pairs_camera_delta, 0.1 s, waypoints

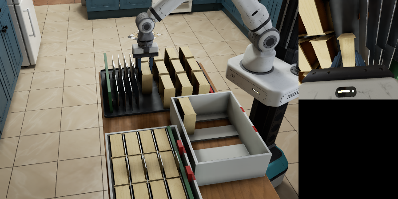R -18 -141 1424, 0 79 62, -99 10 -13, 39. Base. Camera 876, 0 -79 -62

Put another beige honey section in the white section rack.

position x=+0 y=-42 z=-33 rotation rx=-0.2 ry=+0.0 rz=+0.3 grip=-6 | base forward=-1 left=+0 turn_left=+0.0
